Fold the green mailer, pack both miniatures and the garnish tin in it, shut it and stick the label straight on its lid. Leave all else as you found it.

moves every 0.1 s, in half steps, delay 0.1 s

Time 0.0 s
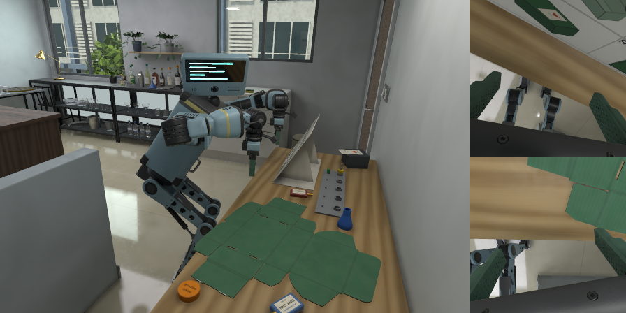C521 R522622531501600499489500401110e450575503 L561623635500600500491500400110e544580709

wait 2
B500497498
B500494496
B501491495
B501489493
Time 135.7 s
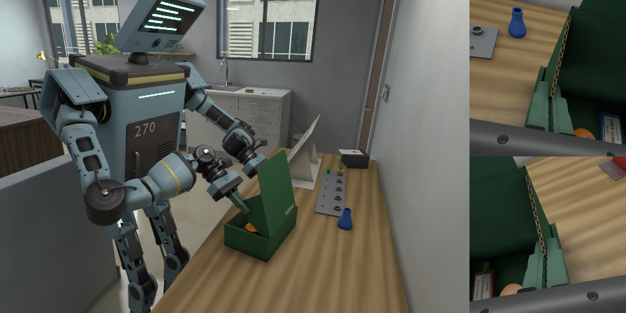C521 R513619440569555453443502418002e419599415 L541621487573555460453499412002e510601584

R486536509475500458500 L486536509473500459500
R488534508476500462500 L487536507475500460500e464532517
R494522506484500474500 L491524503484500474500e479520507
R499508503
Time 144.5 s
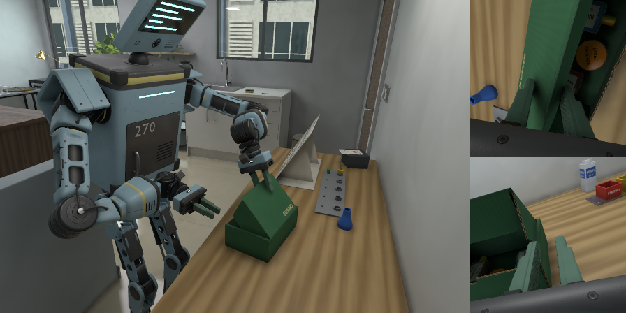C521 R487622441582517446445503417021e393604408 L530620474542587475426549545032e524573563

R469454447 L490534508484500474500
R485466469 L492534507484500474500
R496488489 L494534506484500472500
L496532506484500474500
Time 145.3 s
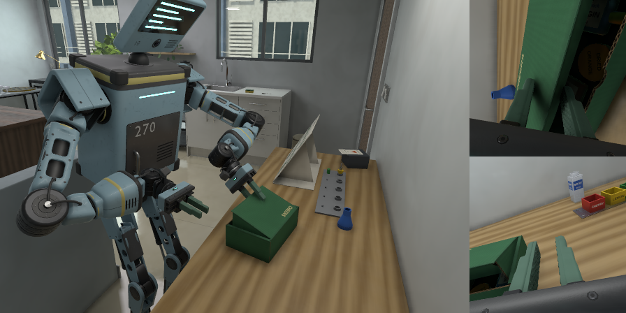C521 R481614432582517446445503417021e387598402 L526630477564566461444575534032e521584568

L495498504524500538504
L494498506524500538500
L491496505523500536505
L490498508521500535500e504478482
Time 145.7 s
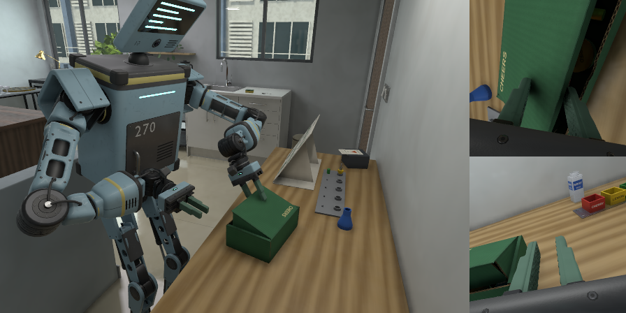C521 R481614432582517446444503417021e387598403 L525629478540588476425547546047e523578564

L486498507520500531509
L482500510518500528500
L481502511514500523516
L484512510510500518500
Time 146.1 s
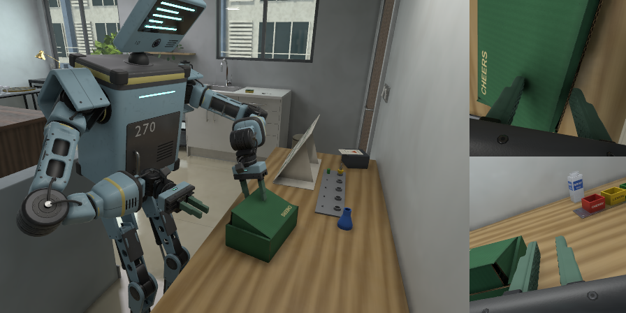C521 R481614432582517446444503417021e387598403 L522629479522597487418526551056e523576562

L489520506507500514500
L489526506509500514500
L493526505509500514497
L495526504508500512500
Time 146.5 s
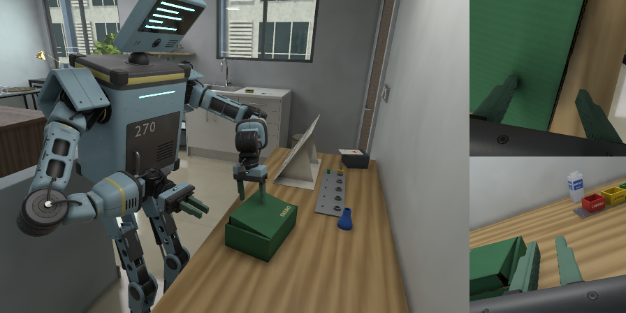C521 R481614432582517446444503417021e387598403 L519633481509599494415511552072e522577560

L497522503506500511500
L497518503
L501516502
hold
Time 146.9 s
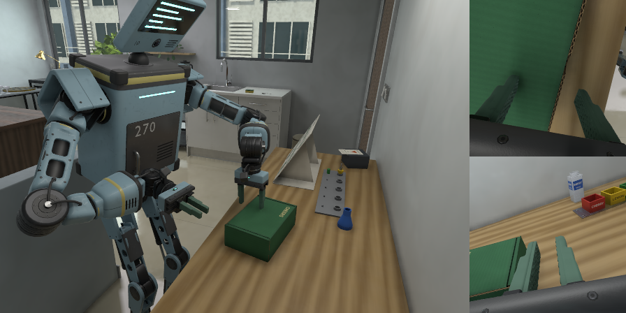C521 R481614432582517446444503417021e387598403 L519636481503600497415504552070e521579559

hold
L500508500503500501500
hold
hold
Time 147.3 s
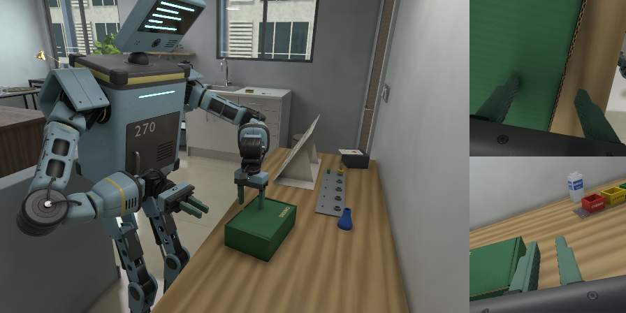C521 R481614432582517446445503417021e387598403 L519637481504600498415505552069e521579558

L499466503
L503424501497500499500
L528394494478508485500
L553392494460516472500
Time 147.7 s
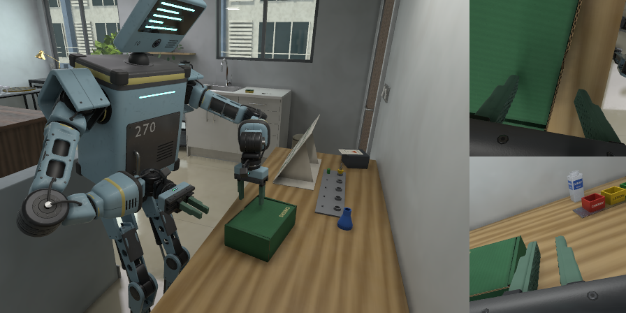C521 R481614432582517446445503417021e387598403 L519629481504600497415505552069e523576559

L577396501452518466500e522460588
L588402503452518466500e516466592
L595408505454516465500
L598412508456514465483
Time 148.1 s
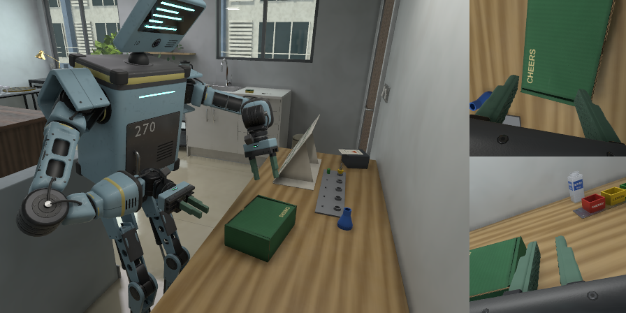C521 R481614432582517446445503417021e387598403 L536604481527588460430546554069e527567581

L600416512458512466500
L598416514458512466472
L599412516456512467500
L595410517456510465493
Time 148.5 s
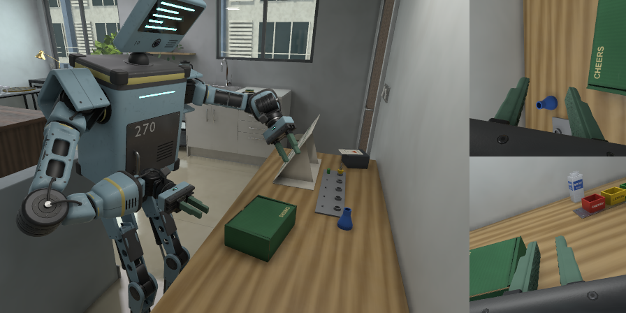C521 R481614432582517446445503417021e387598403 L555588483540566436447574543038e526566593

R500500500 L591404517457510462500
L578408517460510463500
L549440512474506475500
L517480505490502491500
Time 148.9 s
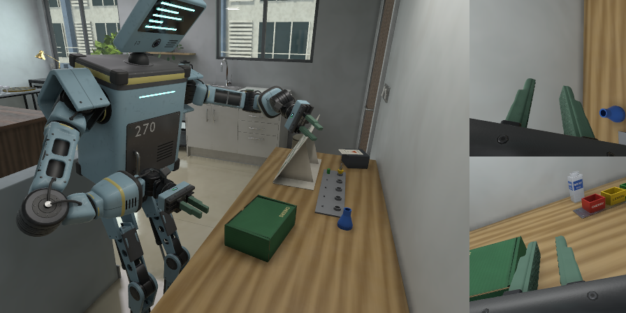C521 R481614432582517446445503417021e387598403 L575566488547528416475595517031e523566604

hold
hold
hold
hold
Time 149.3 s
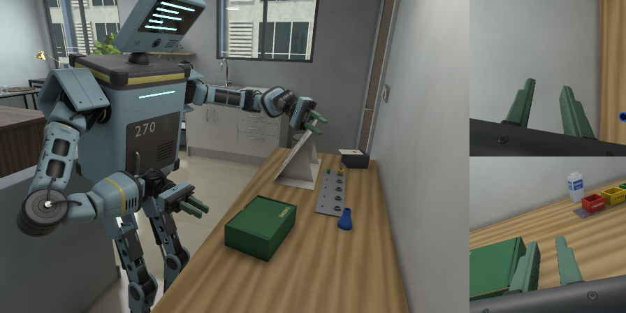C521 R481614432582517446444503417021e387598403 L576565488548525416477596516031e523566604

hold
L499502496
hold
hold
hold
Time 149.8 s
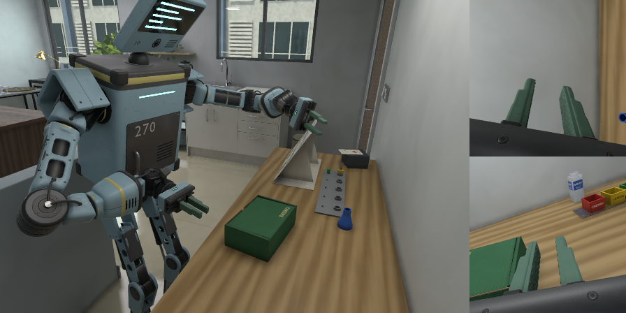C521 R481614432582517446444503417021e387598403 L576565487547525416477596516031e523566604

hold
B500502500
B500504501
L501500502 B500507502
B500510502
B500512502
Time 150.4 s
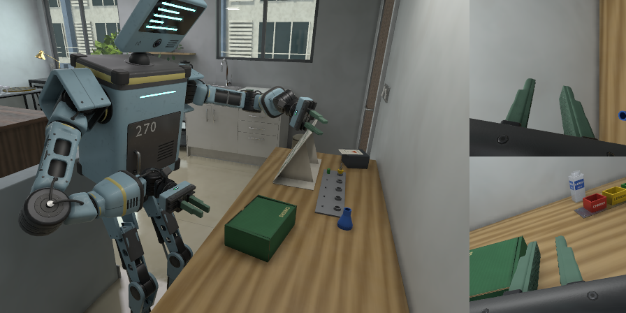C521 R483614434582517446445503417021e389598405 L577565490548525416477596516031e524566607

B499514502
B499516503
B500519504
B500521504
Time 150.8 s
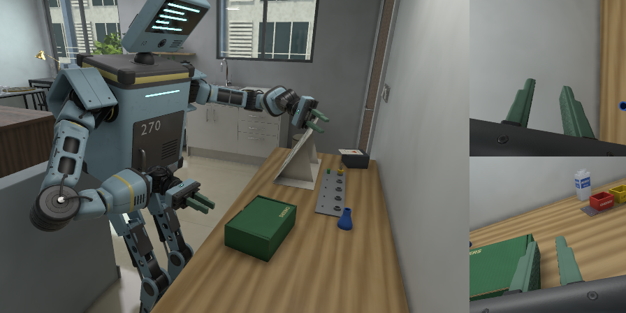C521 R486614440583517447445503416021e394598411 L580565496548525416477596516031e527566614

B499523504
B499525504
B499526505
B499528506
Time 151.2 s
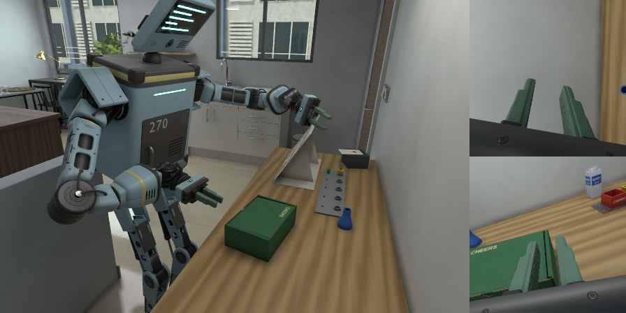C521 R492614448583517448446503416021e399598417 L585565506549525417477596515031e530566621

B499530506
B499532506
B499533506
B499534506
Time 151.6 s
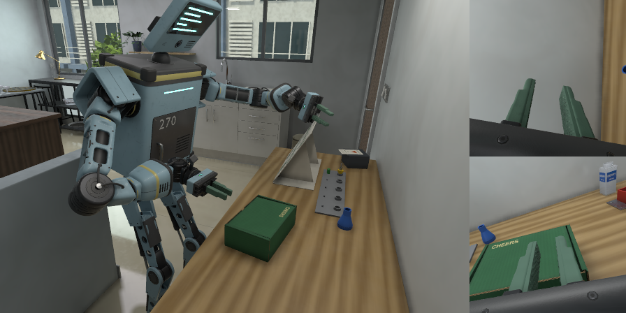C521 R501614463584517449448503415021e409598431 L593565522551525418476596515031e536566638

B499536506
B499537507
B499538507
B499539507
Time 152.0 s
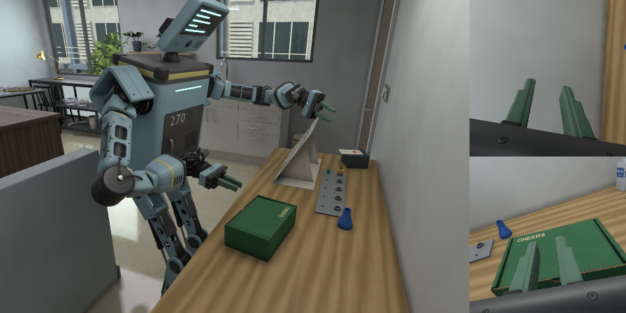C521 R508614476585517451449503414021e416598442 L599565537552525419476596515031e540566650

B499539507
B499540508
B499540508
B499540508
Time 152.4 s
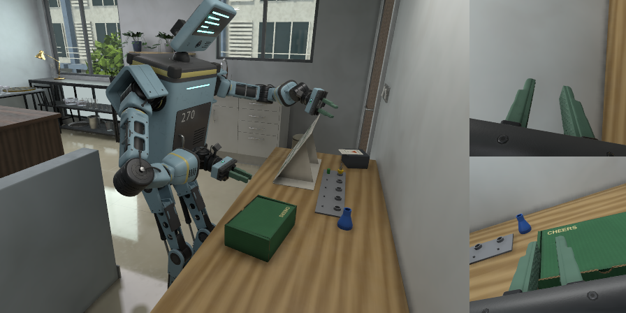C521 R518614493586517453451503413021e426598456 L607565556554525420476596514031e545566668

B498541507
B498541507
B499540508
B499540508
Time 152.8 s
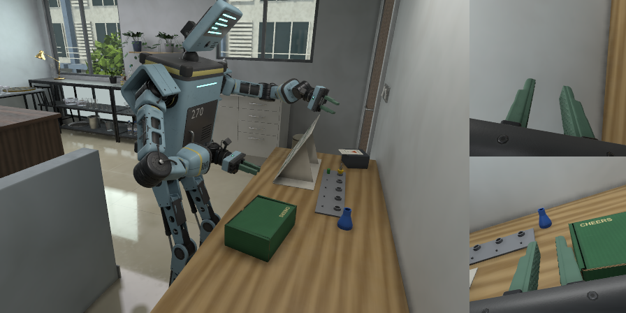C521 R528614513588517455454503411021e439598476 L616565579556525421475596513031e552566691

B499540507
B499539507
B499538507
B499538507
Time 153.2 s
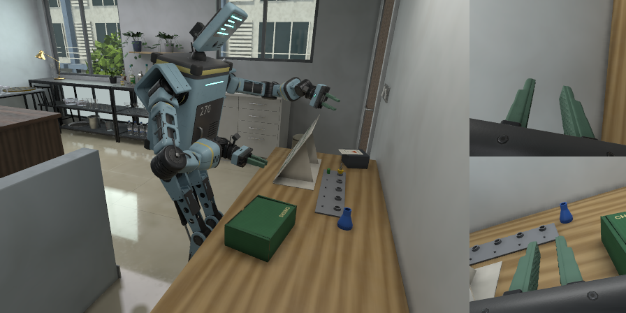C521 R537614531589517457456503410021e449598492 L623565598558525423475596513031e557566709

B499537507
B499535507
B499534507
B499533506
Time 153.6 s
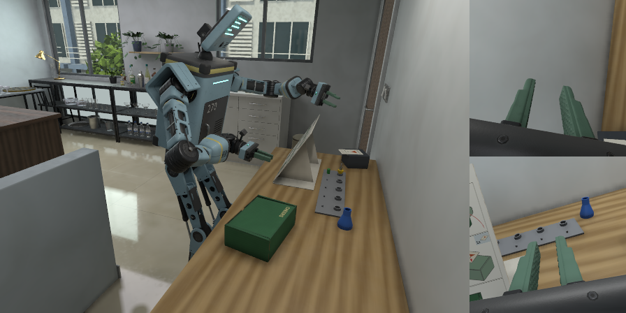C521 R544614545589517458457503410021e455598502 L629565614559525424475596512031e560566721

B499531506
B499529505
B499528505
B499526505
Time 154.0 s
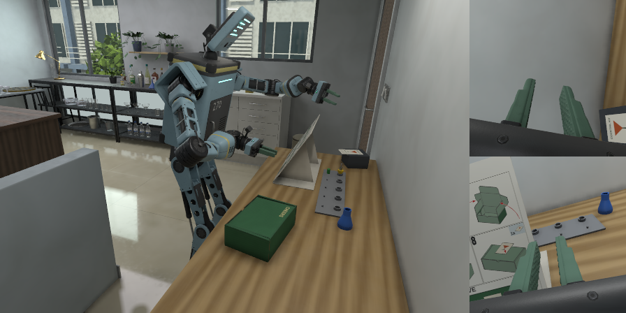C521 R551614561590517460459503409021e463598518 L635565632561525425475596512031e563566739

B499524505
B499522504
B500520503
B500518503
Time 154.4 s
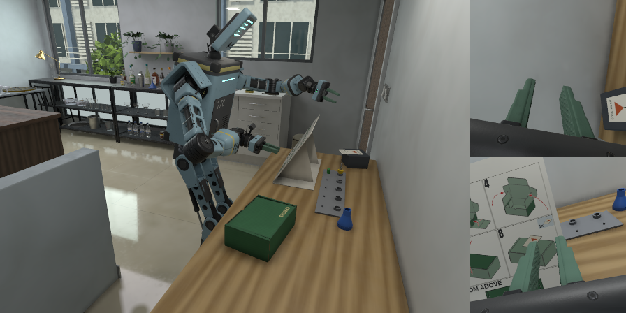C521 R555614571591517461460503408021e467598525 L638565642562525426475596512031e565566747

B500516503
B499514503
B499511502
B500509502
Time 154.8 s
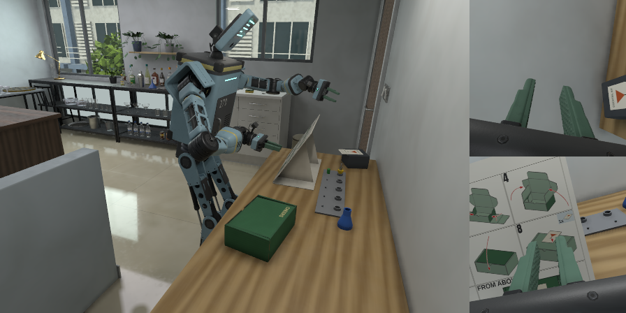C521 R558614578591517462461503408021e471598532 L640565650562525426474596511031e566566755

B500506501
B500504501
hold
hold
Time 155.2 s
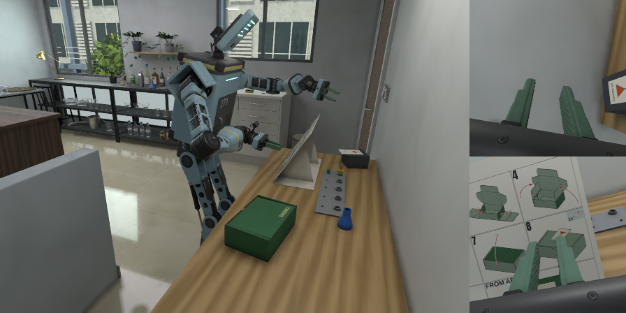C521 R559614581591517462461503408021e472598535 L641565654563525426474596511031e567566758

hold
hold
hold
hold
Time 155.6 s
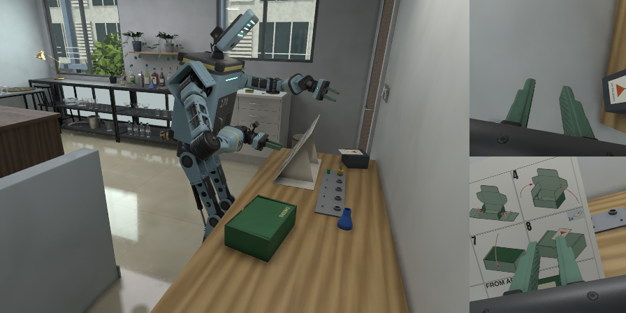C521 R559614581591517462461503408021e472598535 L641565654563525426474596511031e567566758

L502546500
L504594497
L504618497500502502500
L504612497
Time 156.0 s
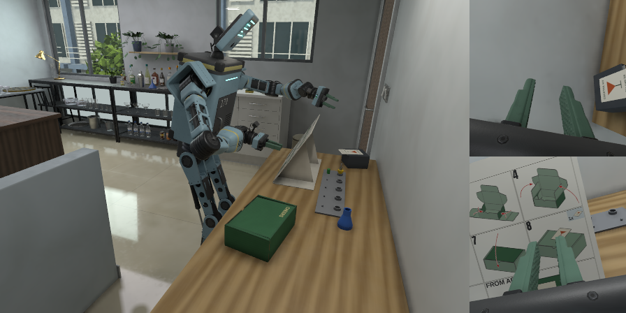C521 R559614581591517463461503408021e472598535 L642581654562526426474596512031e565573758

L502612498500502500500
L500612498500502500500
L500612498
L500612498
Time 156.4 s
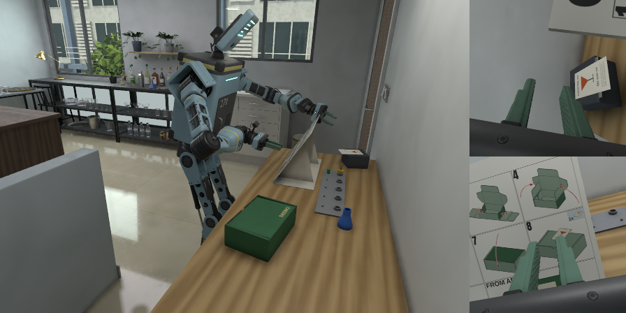C521 R559614581591517462461503408021e472598535 L642605653561526425474596512031e562584755

L500612498
L500604498500498500500
L500566498
L500522500
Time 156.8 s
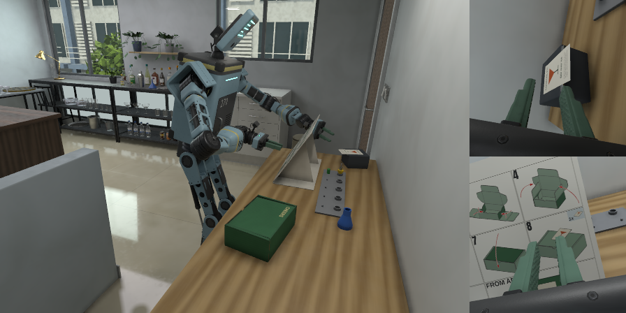C521 R559614581591517462461503408021e472598535 L642626653561526425474596512031e558595749

hold
hold
hold
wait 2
L500496502
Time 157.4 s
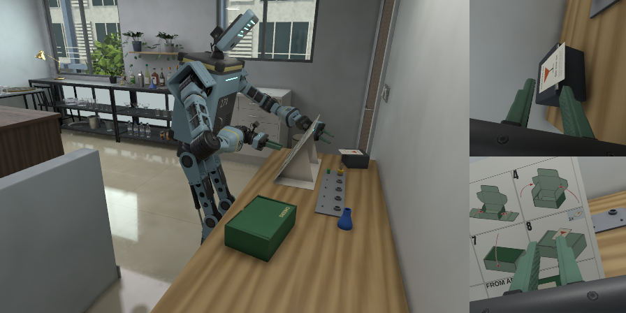C521 R559614581591517462461503408021e472598535 L642626653562526426474596512031e558595749

hold
hold
hold
L512520486493500495500
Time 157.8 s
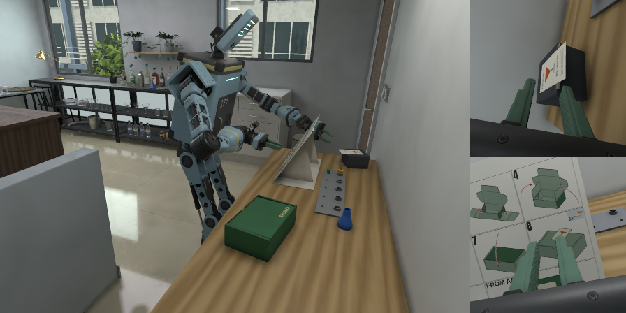C521 R559614581591517462461503408021e472598535 L642625653562526426474596512031e558594750

L522538472486500490500
L523550464484500488500
L525542466486500490500
L524528468493500493500
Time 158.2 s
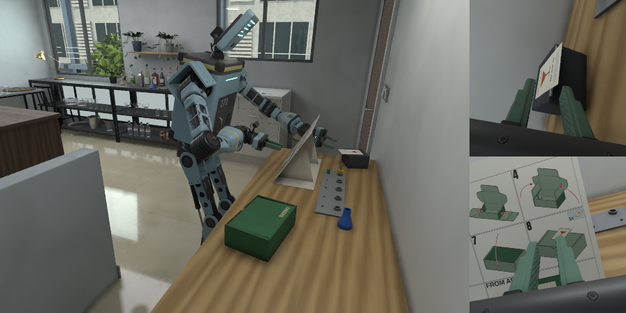C521 R559614581591517462461503408021e472598535 L646633647563515424481598503031e558600740

L524510470
L524504470
L522502470
L515502482
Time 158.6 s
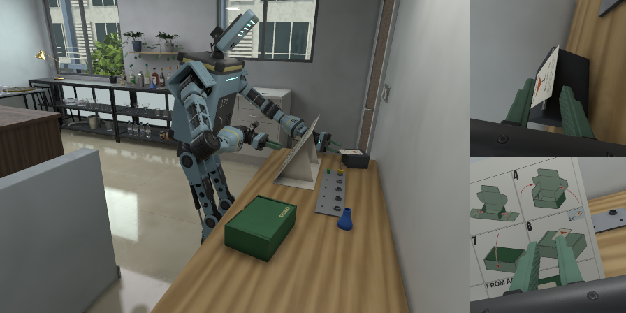C521 R559614581591517462461503408021e472598535 L652636641563512423483599501031e560601728

hold
hold
L498500500500500500468
hold
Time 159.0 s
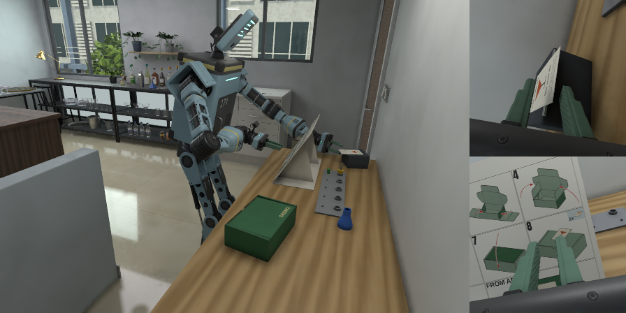C521 R559614581591517462461503408021e472598535 L653636639563512423483599501030e562600724

hold
hold
hold
hold
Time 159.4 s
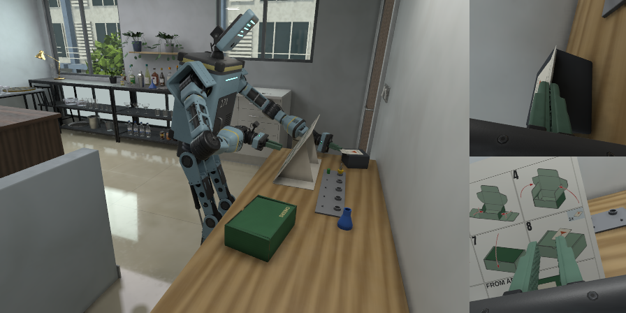C521 R559614581591517462461503408021e472598535 L653636639563511423483599501000e562600725

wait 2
L500490500
L500478500
L500456500
L500444502
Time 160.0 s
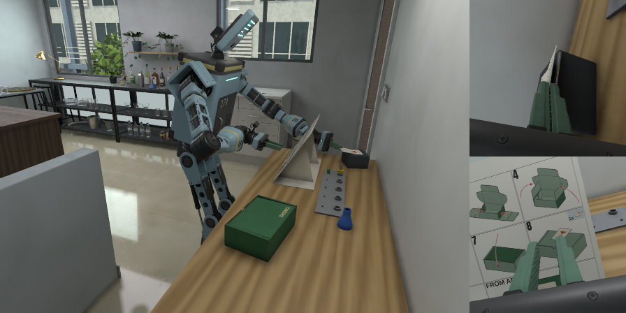C521 R559614581591517462461503408021e472598535 L653631639563512423483599501000e562599727

L500438502
L500440500
L500438500
L502436502
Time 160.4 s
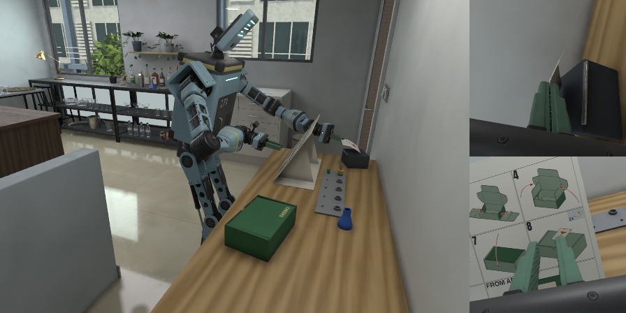C521 R559614581591517462461503408021e472598535 L653618639563512423483599501000e564595733

L507434503
L513426504
L517424506
L517424506
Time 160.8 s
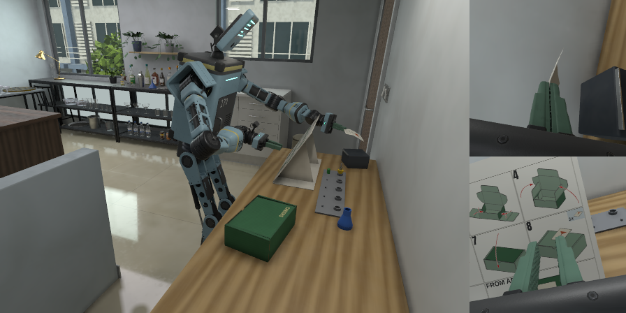C521 R559614581591517462461503408021e472598535 L655603640563512423483599501000e568586737

L517424506
L517418506
L508402503
L502388502e516426516
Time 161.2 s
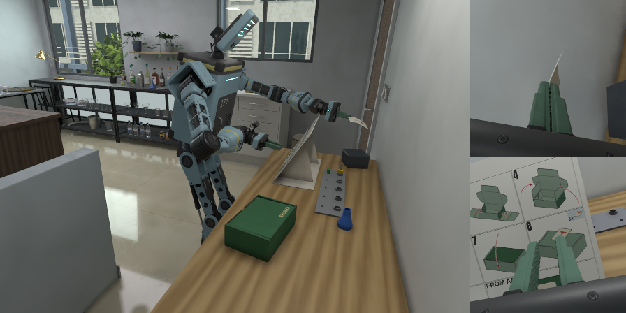C521 R559614581591517462461503408021e472598535 L658587641563512423483599501000e572577740

L500380498e514420514
L500388498e514418510
L500432500e507446507
L500474502e501480504
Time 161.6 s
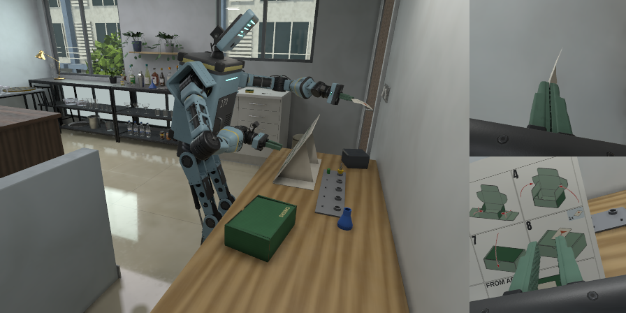C521 R559614581591517462461503408021e472598535 L658562641563512423483599501000e575558743

L500498500
L500500500
hold
B500498500
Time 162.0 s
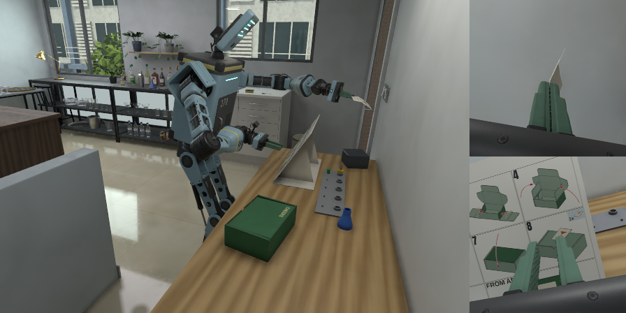C521 R559614581591517462461503408021e472598535 L658562641563512423483598501000e575558743

B500496499
B500492498
B500489498
B500486497
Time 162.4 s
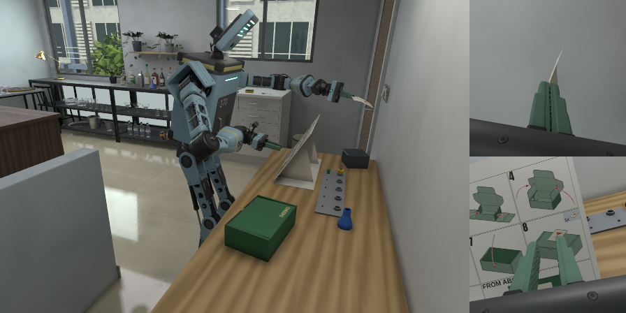C521 R558614578591517462461503408021e471598532 L657562638563512423483598501000e574558740

B500484496
B500481496
B500478496
B500475495
